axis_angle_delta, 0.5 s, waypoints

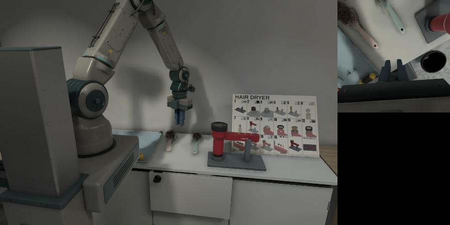R 446 -230 178, 1 0 -100, -46 -89 0, 14. Base. Camera -568 -400 557, 93 20 -31, 21 -98 -2

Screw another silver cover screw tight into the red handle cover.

position: 0.0 9.6 -3.5; rotation: 0.00 0.00 1.00 51.4
